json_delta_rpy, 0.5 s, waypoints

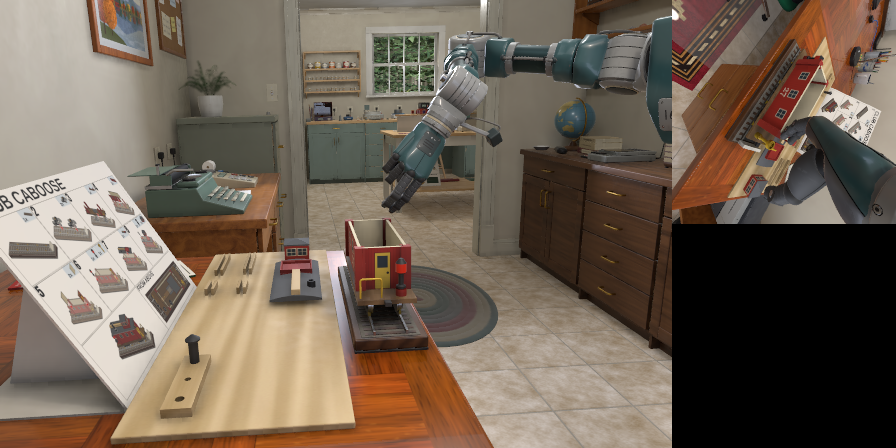R 534 -256 187, 30 -67 -68, 57 70 -43, 74, tips 15 2 124, 24 91 126, 6 91 126, -10 40 66, -21 40 59. Base. Camera 936 652 358, -28 -93 -23, -95 30 -3

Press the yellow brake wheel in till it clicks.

{"arm": {"position": {"x": -13.7, "y": -1.4, "z": -15.1}, "rotation": {"roll": -26.5, "pitch": 8.3, "yaw": 32.9}, "grip": 0.78, "thumb": {"thumb_x": 0.1, "thumb_y": -0.1, "thumb_z": 0.8}, "index": {"index_x": 0.0, "index_y": 0.2, "index_z": 0.0}, "middle": {"middle_x": -0.1, "middle_y": -0.1, "middle_z": 0.0}, "ring": {"ring_x": 0.0, "ring_y": -0.1, "ring_z": 0.0}, "little": {"little_x": 0.3, "little_y": 0.0, "little_z": 0.0}}, "base": {"forward": 0.2, "left": 0.2, "turn_left": 0.0}}
